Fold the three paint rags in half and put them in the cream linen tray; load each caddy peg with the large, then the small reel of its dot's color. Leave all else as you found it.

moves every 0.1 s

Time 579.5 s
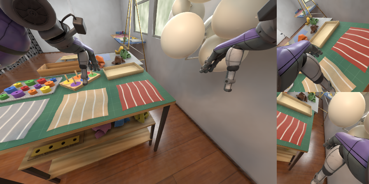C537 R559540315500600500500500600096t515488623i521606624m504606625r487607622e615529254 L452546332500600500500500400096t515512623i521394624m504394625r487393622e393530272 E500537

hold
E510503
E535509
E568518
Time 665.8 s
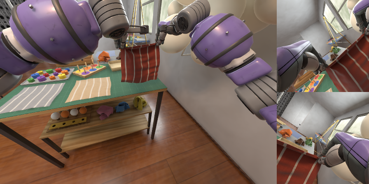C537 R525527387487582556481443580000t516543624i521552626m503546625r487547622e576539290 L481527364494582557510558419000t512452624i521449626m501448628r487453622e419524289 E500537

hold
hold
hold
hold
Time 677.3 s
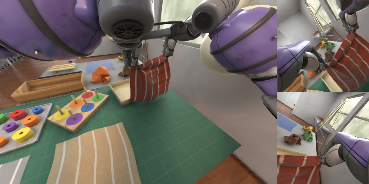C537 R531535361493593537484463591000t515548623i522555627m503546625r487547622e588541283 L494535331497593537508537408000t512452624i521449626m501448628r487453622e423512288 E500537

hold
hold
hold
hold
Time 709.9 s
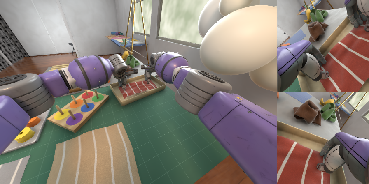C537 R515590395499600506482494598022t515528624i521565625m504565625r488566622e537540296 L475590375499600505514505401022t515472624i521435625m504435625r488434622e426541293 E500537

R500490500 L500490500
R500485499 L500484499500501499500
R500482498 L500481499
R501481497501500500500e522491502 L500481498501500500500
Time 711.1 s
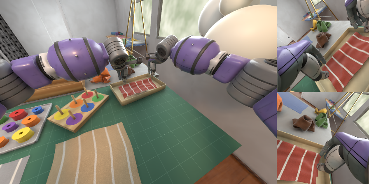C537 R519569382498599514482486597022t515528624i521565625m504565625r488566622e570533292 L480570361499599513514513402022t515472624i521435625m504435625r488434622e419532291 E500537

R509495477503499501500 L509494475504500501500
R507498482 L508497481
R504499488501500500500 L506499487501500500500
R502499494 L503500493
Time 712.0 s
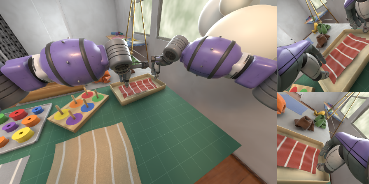C537 R523568374497598517482482597022t515528624i521565625m504565625r488566622e581532288 L483568352498599517513517402022t515472624i521435625m504435625r488434622e418532290 E500537

B488501502
B479502503
B471502503
B464503504
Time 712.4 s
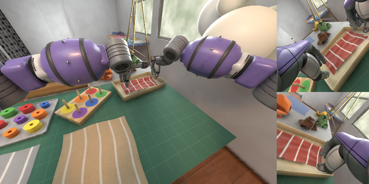C537 R523568374497598517482483597022t515528624i521565625m504565625r488566622e581532289 L483568352498599517513517402022t515472624i521435625m504435625r488434622e418532292 E500537

B458504506
B451504507
B445504508
B440505508
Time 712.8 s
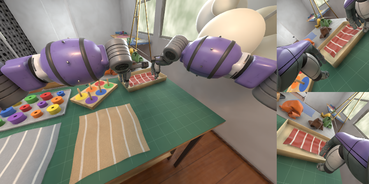C537 R523568374497598517482483597022t515528624i521565625m504565625r488566622e582532291 L483568352498599517513517402022t515472624i521435625m504435625r488434622e418532293 E500537

B437505508
B434505509
B431506510
B430506510
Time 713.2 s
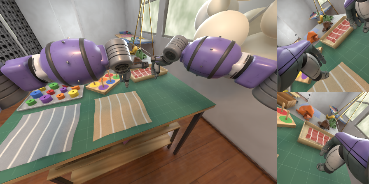C537 R523568374497598517482483597022t515528624i521565625m504565625r488566622e581532287 L483568352498599517513517402022t515472624i521435625m504435625r488434622e417532289 E500537

B431505509
B432505509
B434505509
B437505508
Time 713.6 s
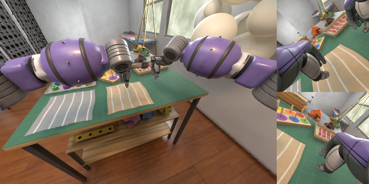C537 R523568374497598517482482597022t515528624i521565625m504565625r488566622e582532291 L483568352498599517513517402022t515472624i521435625m504435625r488434622e418532294 E500537

B440505508
B447505507
B452504507
B458503506
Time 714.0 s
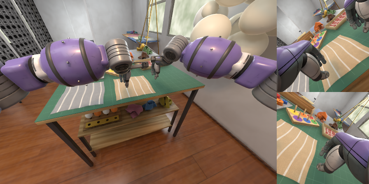C537 R523568374497598517482482597022t515528624i521565625m504565625r488566622e582533290 L483568352498599517513517402022t515472624i521435625m504435625r488434622e418532293 E500537

B465503505
B472503504
B479502503
B487501502
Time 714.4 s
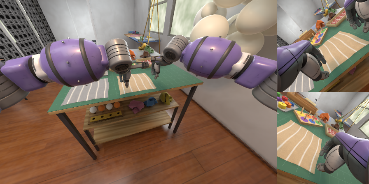C537 R523568374497598518482482597022t515528624i521565625m504565625r488566622e581533289 L483568352498598517513517402022t515472624i521435625m504435625r488434622e418532291 E500537

hold
hold
Ri500501500m500501500r500501500 Lt500501500i500499500m500499500r500499500 B500500500
R501501499t500494500i500506500m500507500r500507500 L500501500t500506500i500494500m500494500r500493500
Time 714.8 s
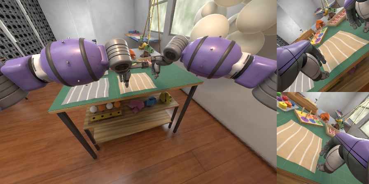C537 R523568374497598517482483597023t515528624i521566625m504565625r488566622e581532287 L483568352498599517513517402023t515472624i521434625m504434625r488434622e418531289 E500537

R502502497t500488500i500512500m500512500r500511500 L500502499t500512500i500488500m500488500r500489500
R503505497501499500500t500484500i500516500m500516500r500512500 L499505500501499500500t500516500i500484500m500484500r500488500
R503508496501498500500t500482500i500517500m500517500r500514500 L499508501t500518500i500483500m500483500r500486500
R504509495500498500500t500482500i500517500m500517500r500516500 L499509500501499500500t500518500i500482500m500482500r500483500
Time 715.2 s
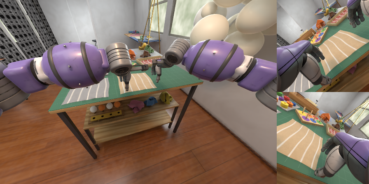C537 R524570372497598518480481596061t515509625i521585625m504585626r488582622e583534286 L483570352498598518514518403061t515491625i521415625m504415625r488418622e417533290 E500537

R505509495500498500500t500482500i500517500m500518500r500520500 L499509500501499500500t500518500i500483500m500482500r500482500
R504509496501497501500t501483499i500517499m500518500r500520500 L498510502501498501500t500518498i500486500m500482500r500479500
R505510497t501487498i500512498r500512499 L498510502i500491500
R504510497501498500500i500506499m500507499r500508499 L499509502501499500500i500494499m500493500
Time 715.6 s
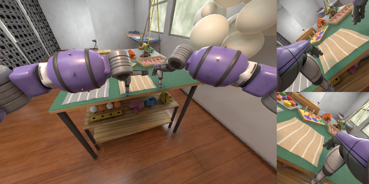C537 R526575371495598519477480595096t515489623i521604624m504605626r488604622e587536285 L482575353497598519516520403096t515510623i521397625m504395625r488395622e417535290 E500537

R503509497501498500500 L498509502501499500500i500497499
R503509498501498501500t500499500 L498509502501498500500m500499500
R502510499501497501500 L498509502501498500500
R502510499501497500500 L498510502501499500500
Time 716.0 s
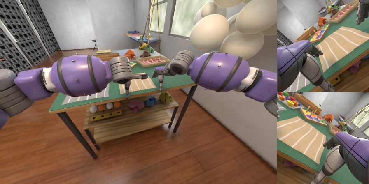C537 R527579370494598521474478594096t515487623i521606624m504606625r488607621e589539283 L481579354496598521519521404096t515512623i521396625m504394625r488394622e418538290 E500537

R502509499501498500500 L498510503501499501500
R501509500501498500500 L498509503501498501500
R501509501501498500500 L499509503501498500500e502501501
R500509501501498501500 L498509503501498500500
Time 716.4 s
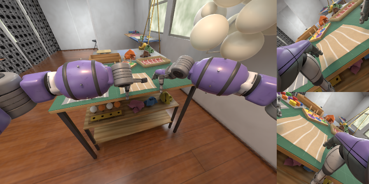C537 R527582370493597522471477593096t515488623i521606624m504606625r488607621e590541282 L480583355495597522521523405096t515512623i521396625m504393625r488394622e418539290 E500537

R500509502501498501500 L498508503502498500500
R500509503501497500500 L498509504
R499509503501497500500 L498509505501499501500
R499508503501498500500 L498508505501498501500
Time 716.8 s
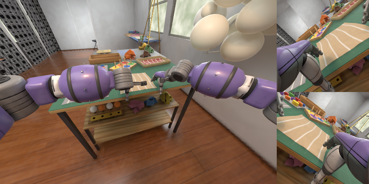C537 R527586371492597523468476591096t515488623i521606624m504606625r488607621e590543282 L479586357494597524523524406096t515512623i521396625m504393625r488394622e419541290 E500537

R499507504501498500500 L498507504
R499505503 L498506503501499500500
R499504502501499501500 L499504502
hold
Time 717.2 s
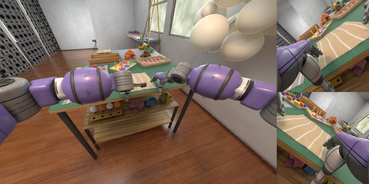C537 R527589372491597524466474590096t515488623i521606624m504606625r488607621e589544282 L479588358493597525524526406096t515512623i521396625m504393625r488394622e419543291 E500537

R501500500500500500500
R500499500
hold
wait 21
R500504500 L500504500
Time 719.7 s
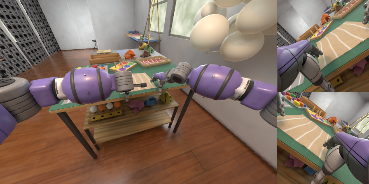C537 R527588372491597524466474590096t515488623i521606624m504606625r488607621e589544282 L479588358493597525524526406096t515512623i521396625m504393625r488394622e419543291 E500537

R499508500 L500508501500499500500
R499510500 L500510501
R499510500 L500509500
R499510500 L500509500
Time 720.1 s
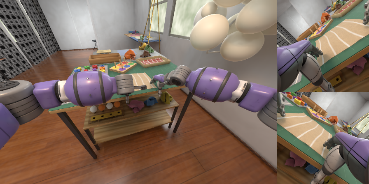C537 R526592372491597524466474590096t515488623i521606624m504606625r488607621e589546282 L479592359493597525525526407096t515512623i521396625m504393625r488394622e420545291 E500537

R499508500 L501508501
R499505500 L501505500
hold
R500500500
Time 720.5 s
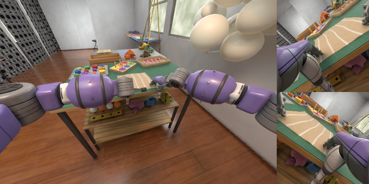C537 R526595372491597524466474590096t515488623i521606624m504606625r488607621e588548282 L479595359493597525525526407096t515512623i521396625m504393625r488394622e420546291 E500537

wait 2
R500500500 L500501501
R500501500
L500502500
R500501500
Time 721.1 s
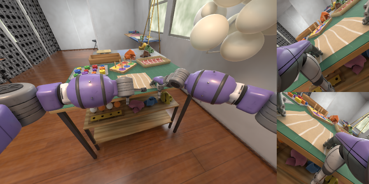C537 R526595372491597524466474590096t515488623i521606624m504607625r488607621e588548282 L479595359493597525525526407096t515512623i521396625m504393625r488394622e420547290 E500537

R500501500 L500502500i500498499
R500502500 L500502500i500498499
R500502499 L500502499i500497499
R500501498 L501502498
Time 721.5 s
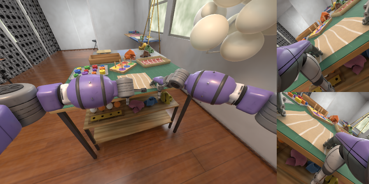C537 R526595372491597524466474590096t515488623i521606624m503607625r488607621e589548282 L479595359493597525525526407096t515512623i521396625m504393625r488394622e420547291 E500537

R501501496m501499501 L501502496
R502501495 L502502494m500502500
R502502494 L502501493
R502502493m500496501 L502501493i500501500m501505501
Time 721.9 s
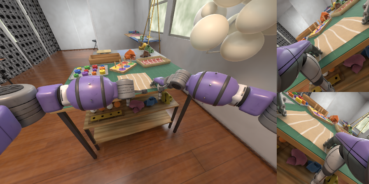C537 R527595370491596525466474590096t515488623i521606624m504609625r488607621e590548281 L480595357493596525525526407096t515512623i521393624m504391624r488394622e420547290 E500537

R502501493 L502501493
R503501493m500495501 L503502492m500505501
R503502493m500495501 L503502492i499502501m500505501
R502502493i499499500m500494501 L502501492m500506501
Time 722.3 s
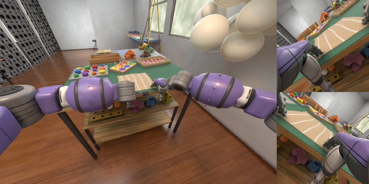C537 R528595367491596525466474590096t515488623i521606624m504609625r488607621e593548279 L481596353493596526525526407096t515512623i521393623m504391625r488394622e420548290 E500537

R502502493 L502501492
R503502492m500493501 L502502492i500503501m500507501
R503502492m500493501 L503502492m500507502
R503502493i500499501m500492501 L503502492
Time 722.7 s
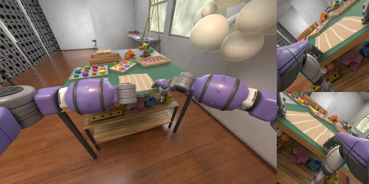C537 R528595364491596525465473590096t515488623i521606624m504608625r488607621e595549278 L482595350493596526525527407096t515512623i521394624m504392625r488394622e420548290 E500537

R503502493 L503502492i500503501m500508502
R502502492 L503502492i501503501
R502502492m500493501 L503502492
R503503492m500493501 L502502491m499509501
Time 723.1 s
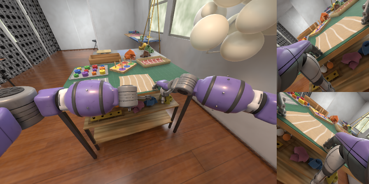C537 R529595361491596525466473590096t515488623i521606624m504607625r488607621e597549276 L483595347493596526525527407096t515512623i521394624m504392625r488394622e420549290 E500537

R503503493i501499500m500493501 L502502492m499509501
R502502494 L502502494m499509501
R501502495 L502502495
R501502496i500499500m500492501 L501502496i500502500
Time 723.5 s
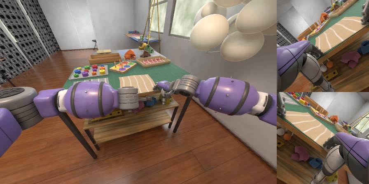C537 R530595359491596525466473590096t515488623i521605624m504607625r488607621e599549274 L483595345493596526525527407096t515512623i521395624m504393625r488394622e420549290 E500537

Ri500498500 L501502497
Ri500497501 Li500502500m500508501
Ri500496501m500493502 Li500503501
Ri500495502 Li500504501
R501503500i500494502 Li499506502
R501503500i499493502 Li499507502
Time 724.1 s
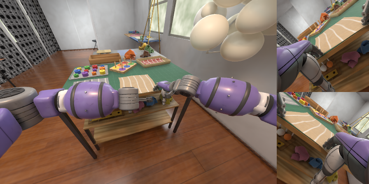C537 R530595359491596525466473590096t515488623i521602625m504606626r488607621e599549274 L483595344493596526525527407096t515512623i521397624m504394625r488394622e420549290 E500537

R501500500i499493502 L500500500i499508502m501507501
R501497500i499493502 L500497500i499509502
R500495501498500500500 L499494501i500508502
R499493503m501499500 L499492503499500499500i500506501m500501500
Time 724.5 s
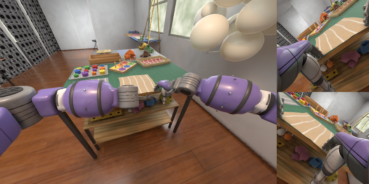C537 R530593359491597524465475590095t515488623i520595627m504600627r488607621e599548274 L483593344493597525525526407094t515512623i520406627m504401626r488394622e419548290 E500537

R498494506i500502499m500504499 L498494508i501494499m500495500
R498497509i501509498m500506499 L496497513i501489498m500493499
R497499512i501510497 L495499516i500489497
R496500513m500503499 L494500519
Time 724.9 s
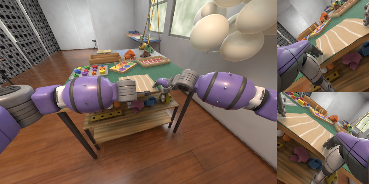C537 R529592363491597523465475590096t515488623i521604625m504605626r488607621e596547276 L482592350494597524525525407096t515512623i521396624m504394625r488394622e419548290 E500537

R496500513i500503499 L494500519i500498499e501496501
R496500512 L495501516e501495501
R498502509 L497502512
R499505506 L498504507
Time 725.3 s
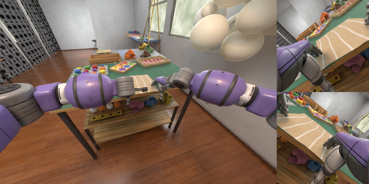C537 R528593367491597523465475590096t515488623i521606624m504606625r488607621e593547279 L480593356494597524525525407096t515512623i521394624m504394625r488394622e420547290 E500537

R500507503 L499506503
R499506502 L500507501
R499504501 L500505501
hold
